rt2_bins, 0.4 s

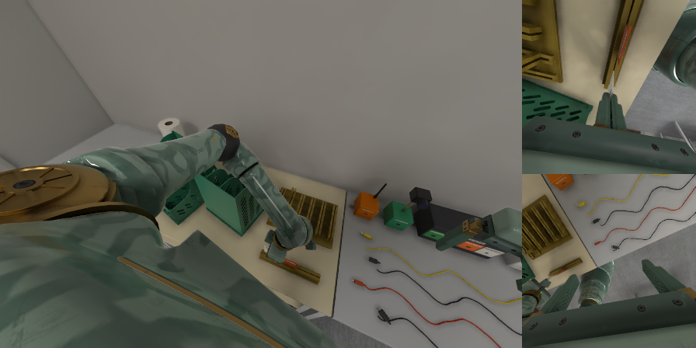R 407 -234 386, 0 0 -100, 0 -100 0, 110. L 283 142 108, -4 25 -97, -97 -23 -2, 1. Base. Head 36 48. Camera 87 46 741, 54 39 -74, 59 -81 0

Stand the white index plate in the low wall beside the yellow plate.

0 128 128 128 128 128 128 0 127 129 141 128 128 128 255 128 128 128 128 128
